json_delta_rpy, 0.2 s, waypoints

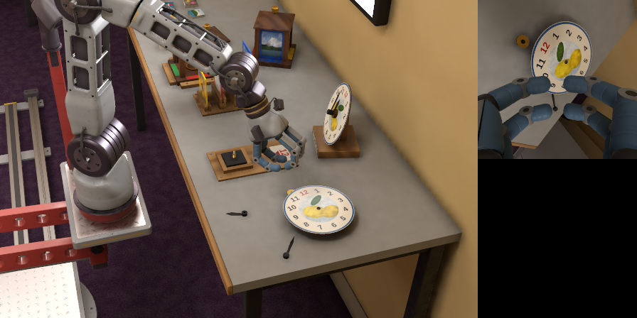R 723 -300 136, 37 -34 -87, 63 -59 50, 13, tips 18 -14 131, 18 14 130, -18 14 130, -18 -14 130. Camera 249 -1426 1132, 23 74 -63, 96 -29 1

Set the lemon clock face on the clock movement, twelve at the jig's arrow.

{"arm": {"position": {"x": 0.0, "y": 0.0, "z": -20.0}, "thumb": {"thumb_x": 0.0, "thumb_y": 0.2, "thumb_z": 0.0}, "index": {"index_x": 0.0, "index_y": 0.1, "index_z": -0.1}, "middle": {"middle_x": 0.0, "middle_y": 0.1, "middle_z": -0.1}, "ring": {"ring_x": 0.0, "ring_y": -1.1, "ring_z": 0.4}}}
